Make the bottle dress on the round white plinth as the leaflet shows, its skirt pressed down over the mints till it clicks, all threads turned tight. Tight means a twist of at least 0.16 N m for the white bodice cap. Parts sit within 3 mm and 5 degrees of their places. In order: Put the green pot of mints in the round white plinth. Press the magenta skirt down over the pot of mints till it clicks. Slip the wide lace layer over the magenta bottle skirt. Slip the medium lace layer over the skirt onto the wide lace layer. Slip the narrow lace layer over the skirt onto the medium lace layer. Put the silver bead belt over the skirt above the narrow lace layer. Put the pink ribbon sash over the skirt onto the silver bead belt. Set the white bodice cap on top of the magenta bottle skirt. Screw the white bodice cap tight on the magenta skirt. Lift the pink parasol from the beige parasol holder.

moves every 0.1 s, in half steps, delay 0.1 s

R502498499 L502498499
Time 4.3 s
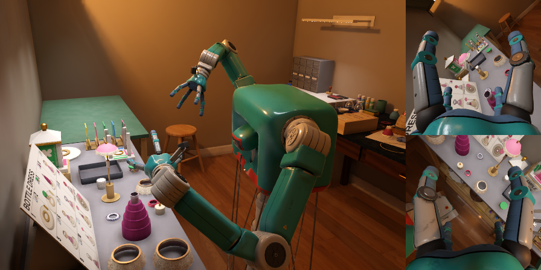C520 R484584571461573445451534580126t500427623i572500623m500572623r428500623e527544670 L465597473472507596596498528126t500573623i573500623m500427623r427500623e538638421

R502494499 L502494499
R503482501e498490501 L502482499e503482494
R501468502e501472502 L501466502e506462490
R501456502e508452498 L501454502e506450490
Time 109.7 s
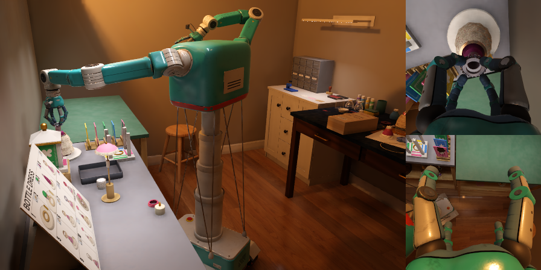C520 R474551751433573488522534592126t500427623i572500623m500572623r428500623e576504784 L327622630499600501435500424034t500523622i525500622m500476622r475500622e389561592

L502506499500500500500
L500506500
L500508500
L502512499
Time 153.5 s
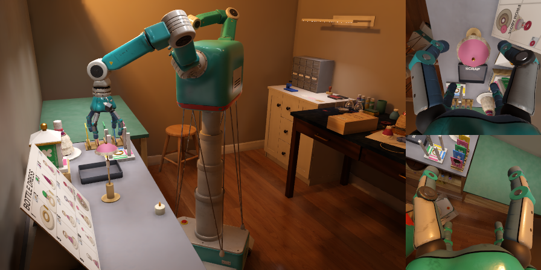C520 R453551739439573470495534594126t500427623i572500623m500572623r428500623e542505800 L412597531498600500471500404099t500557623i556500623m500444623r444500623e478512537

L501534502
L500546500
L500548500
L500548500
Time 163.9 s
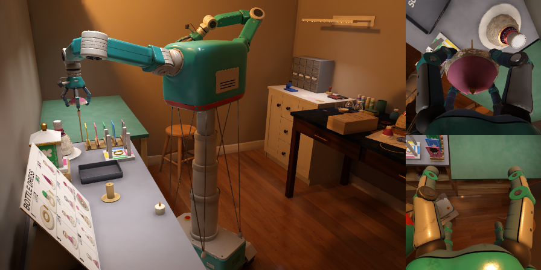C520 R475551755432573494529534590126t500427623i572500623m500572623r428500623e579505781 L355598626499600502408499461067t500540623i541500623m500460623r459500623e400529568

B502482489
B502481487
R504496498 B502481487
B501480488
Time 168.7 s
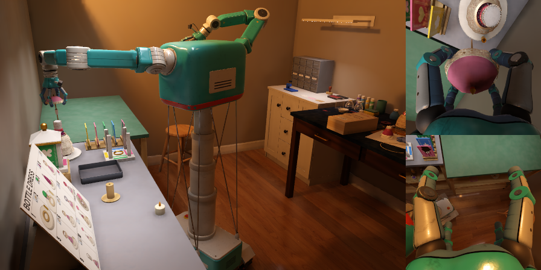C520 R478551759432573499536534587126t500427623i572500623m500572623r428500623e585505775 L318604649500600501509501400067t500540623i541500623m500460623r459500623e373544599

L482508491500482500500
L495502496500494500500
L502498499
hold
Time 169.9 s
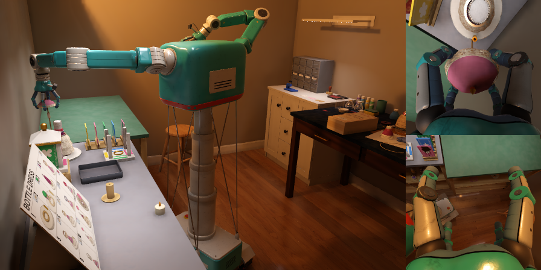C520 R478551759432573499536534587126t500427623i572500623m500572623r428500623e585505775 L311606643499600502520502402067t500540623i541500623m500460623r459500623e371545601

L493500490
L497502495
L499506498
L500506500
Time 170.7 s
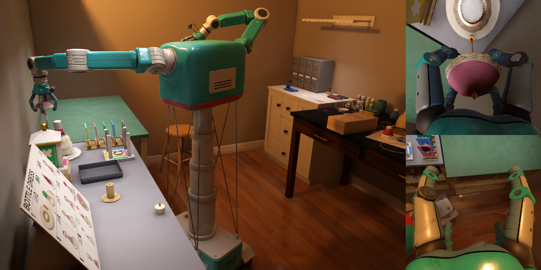C520 R478551759432573499536534587126t500427623i572500623m500572623r428500623e585505775 L310609641499600502520502402067t500540623i541500623m500460623r459500623e371547602

L503514501
L505516502
L508516503
L508514503
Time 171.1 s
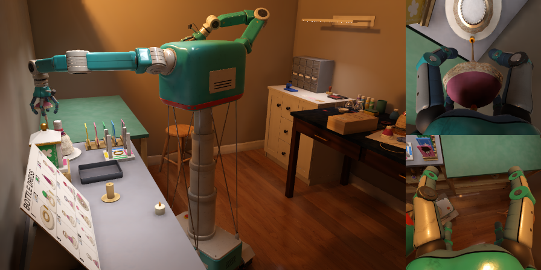C520 R478551759432573499536534587126t500427623i572500623m500572623r428500623e585505775 L310613642499600502520502402067t500540623i541500623m500460623r459500623e371548602

L506514503
L504512503
L502506499
hold
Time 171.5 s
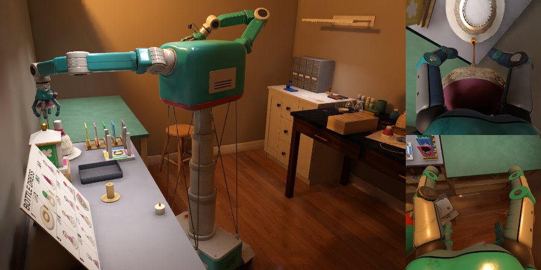C520 R478551759432573499536534587126t500427623i572500623m500572623r428500623e585505775 L311616642499600502520502402067t500540623i541500623m500460623r459500623e371550602

hold
hold
hold
hold
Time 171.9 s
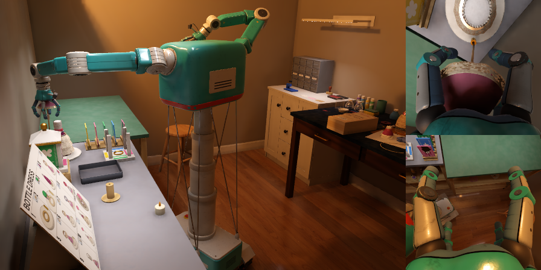C520 R478551759432573499536534587126t500427623i572500623m500572623r428500623e585505775 L311616642499600502520502402067t500540623i541500623m500460623r459500623e371550602

hold
hold
L500486500
L500472500
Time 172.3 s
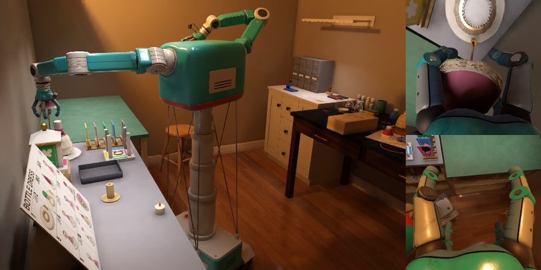C520 R478551759432573499536534587126t500427623i572500623m500572623r428500623e585505775 L311616642499600501520502402067t500540623i541500623m500460623r459500623e371550602

L500466500
L502468499
L502474499
L502480499
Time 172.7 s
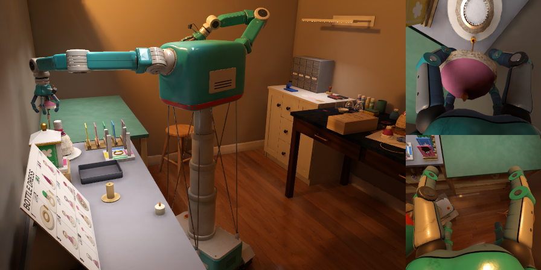C520 R478551759432573499536534587126t500427623i572500623m500572623r428500623e585505775 L311610642499600502520502402067t500540623i541500623m500460623r459500623e371547601

L502484499
L504488498
L506492499
L508494498
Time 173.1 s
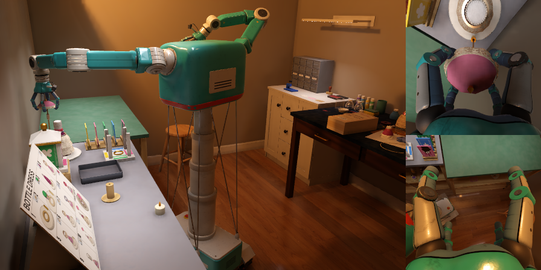C520 R478551759432573499536534587126t500427623i572500623m500572623r428500623e585505775 L312607642499600502520502402067t500540623i541500623m500460623r459500623e372546601

hold
hold
hold
L499498498
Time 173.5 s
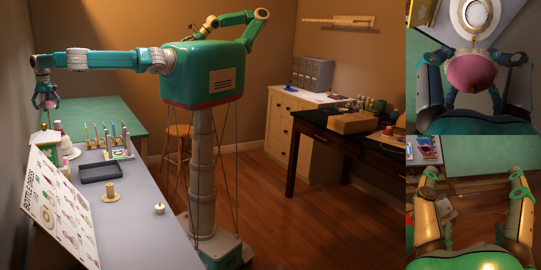C520 R478551759432573499536534587126t500427623i572500623m500572623r428500623e585505775 L312607642499600502520502402067t500540623i541500623m500460623r459500623e372546600

L501500497
L501502497
L501504497
L500504500
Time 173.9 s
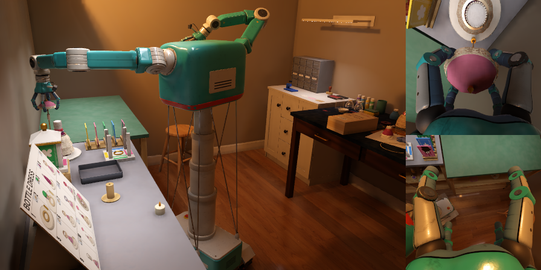C520 R478551759432573499536534587126t500427623i572500623m500572623r428500623e585505775 L312608642499600502520502402067t500540623i541500623m500460623r459500623e372546600

L500506500
L502508499
L502512499
L500516500
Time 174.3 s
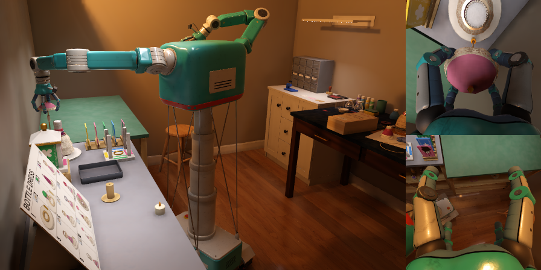C520 R478551759432573499536534587126t500427623i572500623m500572623r428500623e585505775 L312609642499600502520502402067t500540623i541500623m500460623r459500623e372547600

L496518500
L496518500
L496518500
L498516501
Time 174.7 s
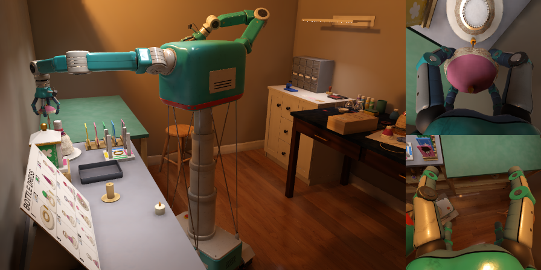C520 R478551759432573499536534587126t500427623i572500623m500572623r428500623e585505775 L311614642499600502520502402067t500540623i541500623m500460623r459500623e372549601

L498514501
L499508498
hold
L502498499
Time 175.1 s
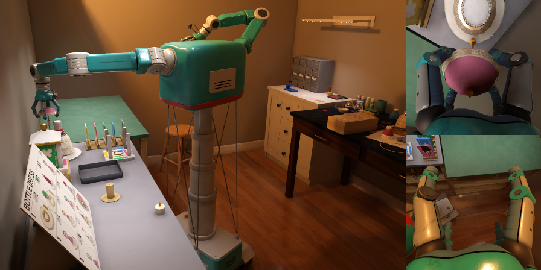C520 R478551759432573499536534587126t500427623i572500623m500572623r428500623e585505775 L311617642499600502520502402067t500540623i541500623m500460623r459500623e371551602

hold
hold
hold
Lt500503500i502500500m500497500r498500500
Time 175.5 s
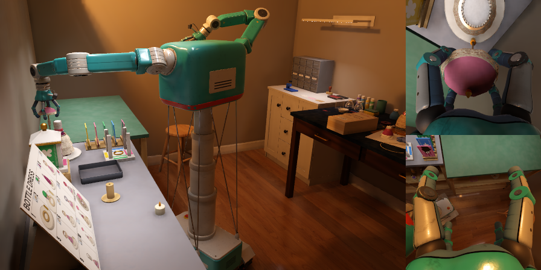C520 R478551759432573499536534587126t500427623i572500623m500572623r428500623e585505775 L311617642499600502520502402067t500540623i541500623m500460623r459500623e371551602

Lt500511500i511500500m500489500r489500500
L500496500t500516500i515500500m500484500r484500500
Lr487500500
hold
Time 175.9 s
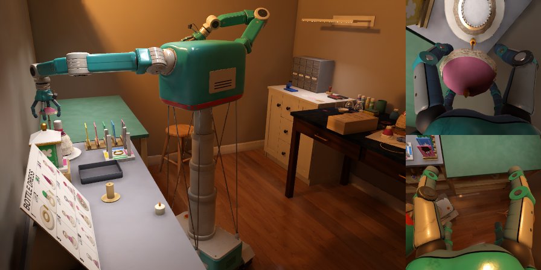C520 R478551759432573499536534587126t500427623i572500623m500572623r428500623e585505775 L311617642499600502520502402091t500553623i552500624m500448623r448500624e371551602

hold
hold
hold
L502496499
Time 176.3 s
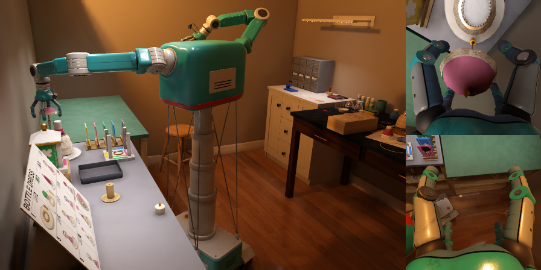C520 R478551759432573499536534587126t500427623i572500623m500572623r428500623e585505775 L311617642499600502520502402100t500557623i556500623m500444623r444500623e371551602

L502480499
L501460497
L499436498
L502418499498500501500e503462496
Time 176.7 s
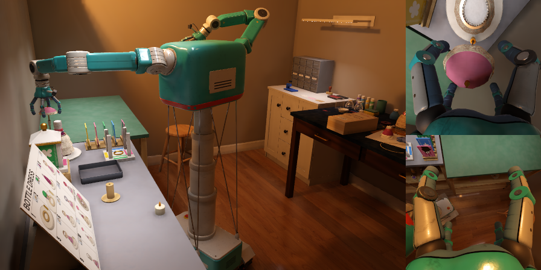C520 R478551759432573499536534587126t500427623i572500623m500572623r428500623e585505775 L311611642499600501520502402100t500557623i556500623m500444623r444500623e371549601

L507416501494500510500e510454484
L514424502487500523500
L525436501482498530500
L538446499479498533500
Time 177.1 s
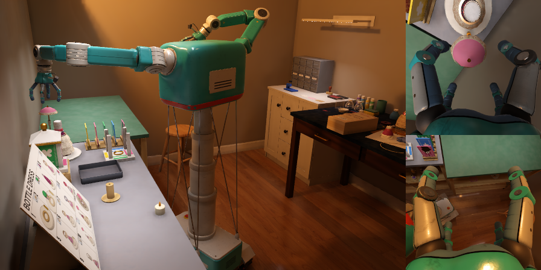C520 R478551759432573499536534587126t500427623i572500623m500572623r428500623e585505775 L313595642488599495521497402100t500557623i556500623m500444623r444500623e373540598

L551456498480498535500
L564464498480498535500
L580476494477500534500
L591486489477502534500
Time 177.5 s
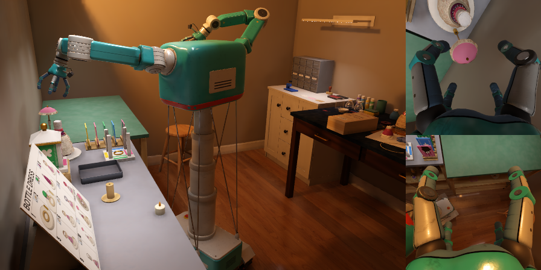C520 R478551759432573499536534587126t500427623i572500623m500572623r428500623e585505775 L324586641463591480524488404100t500557623i556500623m500444623r444500623e378533590

L595496487479502533500
L592504486482502530500
L575508488487502523500
L554506490490500516500
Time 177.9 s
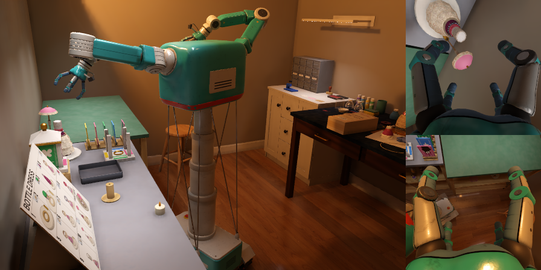C520 R478551759432573499536534587126t500427623i572500623m500572623r428500623e585505775 L343586638443576468527480406100t500557623i556500623m500444623r444500623e382531585

L529502494494500510500
L511500499
hold
hold
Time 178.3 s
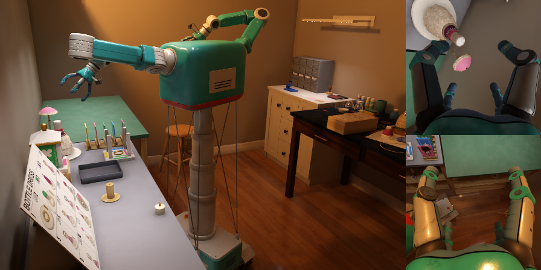C520 R478551759432573499536534587126t500427623i572500623m500572623r428500623e585505776 L348587637438571466528479406100t500557623i556500623m500444623r444500623e382532585

hold
hold
hold
hold
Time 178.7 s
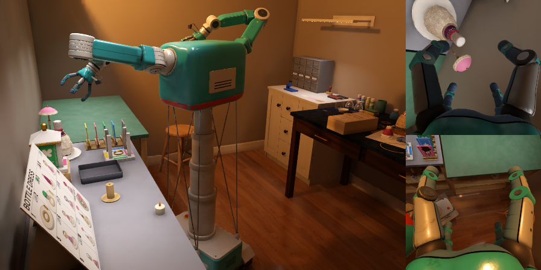C520 R478551759432573499536534587126t500427623i572500623m500572623r428500623e585505776 L348587637438571465528479406100t500557623i556500623m500444623r444500623e382532585

hold
hold
hold
hold
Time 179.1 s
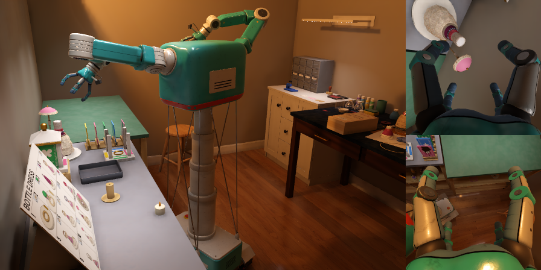C520 R478551759432573499536534587126t500427623i572500623m500572623r428500623e585505776 L348587637439571465528479406100t500557623i556500623m500444623r444500623e382532585

hold
hold
hold
hold
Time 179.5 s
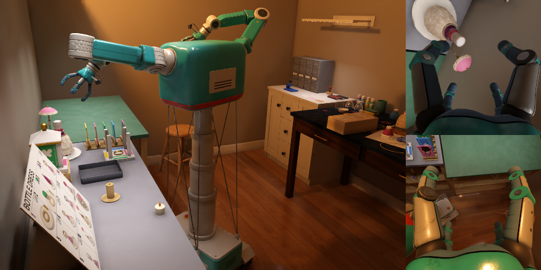C520 R478551759432573499536534587126t500427623i572500623m500572623r428500623e585505776 L348587637439571465528479406100t500557623i556500623m500444623r444500623e382532585

hold
hold
hold
hold
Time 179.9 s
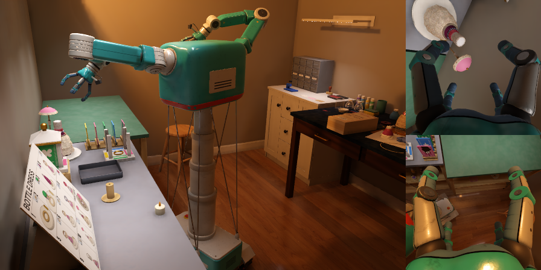C520 R478551759432573499536534587126t500427623i572500623m500572623r428500623e585505776 L348587637439571465528479406100t500557623i556500623m500444623r444500623e382532585

done
